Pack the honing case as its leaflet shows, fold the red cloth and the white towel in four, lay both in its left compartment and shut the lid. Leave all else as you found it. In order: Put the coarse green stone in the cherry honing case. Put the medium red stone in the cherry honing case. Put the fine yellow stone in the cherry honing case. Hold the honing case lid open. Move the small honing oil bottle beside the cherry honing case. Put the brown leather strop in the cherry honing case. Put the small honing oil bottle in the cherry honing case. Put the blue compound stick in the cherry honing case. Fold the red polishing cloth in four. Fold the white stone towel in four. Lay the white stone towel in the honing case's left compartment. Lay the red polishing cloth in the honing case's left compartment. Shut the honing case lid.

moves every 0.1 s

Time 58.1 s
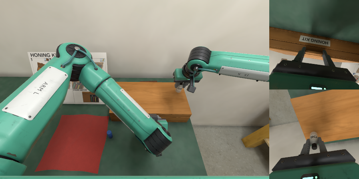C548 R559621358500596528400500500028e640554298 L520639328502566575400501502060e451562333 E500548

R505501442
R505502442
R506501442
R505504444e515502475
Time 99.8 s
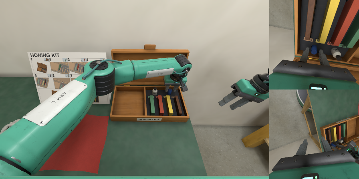C548 R597615325467595502406467511049e662558243 L554641374500599514400500500036e471573327 E500548

R472508490497520497500 L486466482499492499500
R470509489497521497500 L476476473499486499500
R469510489497521497500 L467487467498481499503
R469510489496522496500 L460494463498477498500
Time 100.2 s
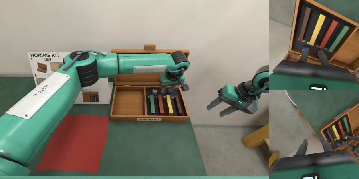C548 R585619321473596507413473540049e662560247 L543632363499599513403502478039e457567332 E500548

R469510488496523496500 L458497461498475498500
R469510488496522496500 L457498460498474498500
R470510488496522497500 L458498459498474498503
R470510488497522497500 L458499459498474498500
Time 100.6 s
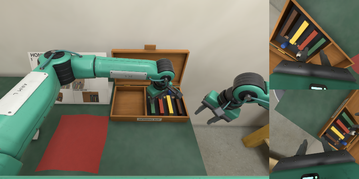C548 R572624316481598509429480568049e660565258 L526632346499599511418505444042e437567334 E500548

R470510488497522496497 L458499460497474499500
R469510488496523496500e485514540 L457499460497474499500
R469510488496522497500 L458499461498475498503e460512492
R470510488497522497500 L458499460498475498500e460513490
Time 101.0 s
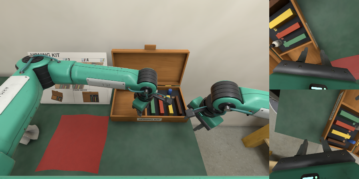C548 R560628312489599509454487588046e654571273 L509631330499600508444506417045e419570332 E500548

R469509487497522496500 L458499459498474498500e461509489
R469508487496523496500 L458501460497474498500e461510486
R470507488496522496500 L459503461497475498500e462511484
R471506488497521497500 L461505462498476499500
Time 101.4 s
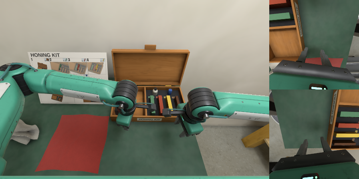C548 R547632307497600505484494599046e643579291 L492632314500600505478505402045e402574326 E500548

R474505489497519497500 L466505467498479499500
R481503492498514498500 L476503476498485499500
R489502495499508499500 L486502485499491500500
R496500497 L494501493
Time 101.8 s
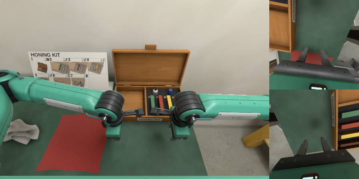C548 R540633304500600503502497600046e633585300 L483633305500600503498503400045e392578321 E500548

R499499498500501500500 L499500498
R500499499 L500500500500500500500
hold
L500499499
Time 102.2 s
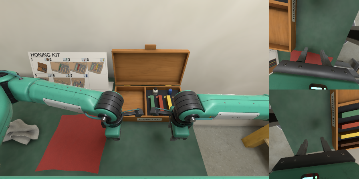C548 R540633304500600503503497600046e633585301 L483633305500600503498503400045e392578320 E500548

hold
B499505500
B496513500
B492524499
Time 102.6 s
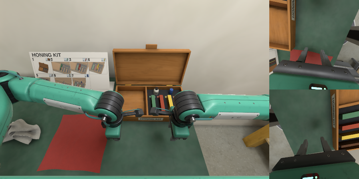C549 R540633304499600503503497600046e632585300 L482633305500600503498503400045e392578320 E500548

B488534498
B485543498
B483550499
B482556499
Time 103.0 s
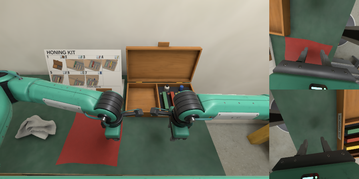C548 R540633304500600503502497600046e635585302 L482633305500600503498503400045e394578321 E500548

B480560498
B479564497
B478564498
B478564498
